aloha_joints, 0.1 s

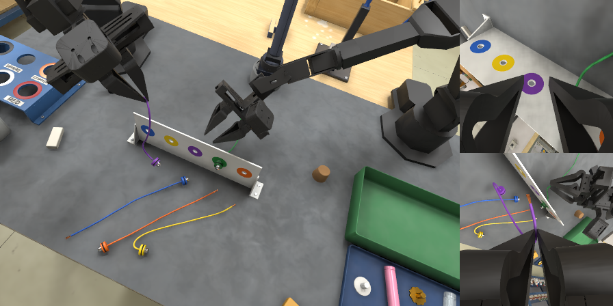R joints 25 5 86 30 79 -22, 396 -198 241, -6 52 -85, -68 60 41, 2. L joints 71 32 86 -48 23 112, 313 -93 74, 49 -56 -66, 13 80 -58, 26. Camera 667 -38 565, -55 -1 -84, -23 96 14
[1.242, 0.556, 1.507, -0.831, 0.395, 1.956, 0.40, 0.445, 0.088, 1.506, 0.527, 1.381, -0.384, 0.03]

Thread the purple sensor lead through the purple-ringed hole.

[1.242, 0.556, 1.506, -0.831, 0.395, 1.956, 0.40, 0.354, 0.024, 1.694, 0.636, 1.339, -0.355, 0.00]
